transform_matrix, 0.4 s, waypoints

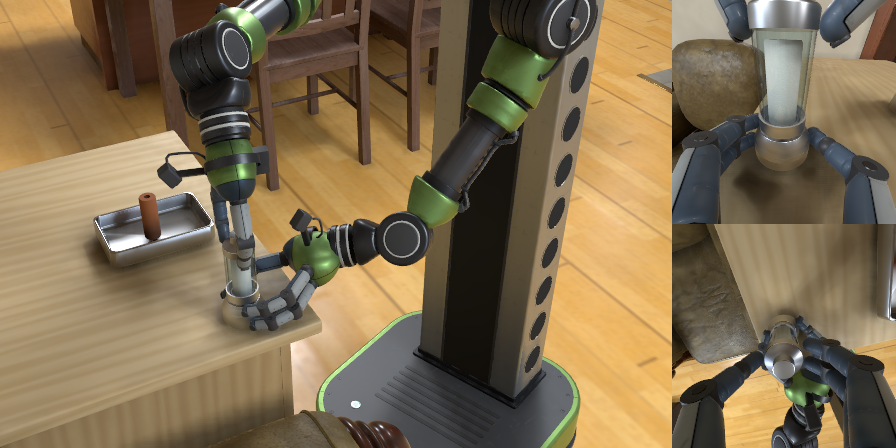R 560 0 118, -1 0 -100, -54 -84 1, 42, tips 0 -31 145, 12 29 146, -12 29 146. L 558 -1 21, 94 -24 -23, -27 -96 -7, 47, tips 0 32 145, 12 -30 146, -12 -35 145. Base. Camera 1147 661 751, -63 -53 -57, -64 77 -1
right matrix: 0.844 -0.536 -0.007 0.560 -0.536 -0.844 -0.004 0.000 -0.004 0.007 -1.000 0.118; gripper: 0.042; thumb: 0.000 -0.031 0.145; index: 0.012 0.029 0.146; middle: -0.012 0.029 0.146
left matrix: 0.204 -0.266 0.942 0.558 -0.126 -0.961 -0.245 -0.001 0.971 -0.069 -0.229 0.021; gripper: 0.047; thumb: 0.000 0.032 0.145; index: 0.012 -0.030 0.146; middle: -0.012 -0.035 0.145
base: 0.000 0.000 0.000

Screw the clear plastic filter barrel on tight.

right matrix: 0.889 0.459 -0.001 0.560 0.459 -0.889 0.004 0.001 0.001 -0.004 -1.000 0.119; gripper: 0.046; thumb: 0.000 -0.032 0.145; index: 0.012 0.032 0.146; middle: -0.012 0.031 0.146
left matrix: 0.203 -0.266 0.942 0.558 -0.125 -0.962 -0.245 -0.001 0.971 -0.068 -0.229 0.020; gripper: 0.032; thumb: 0.000 -0.001 0.134; index: 0.012 -0.002 0.137; middle: -0.012 -0.006 0.137
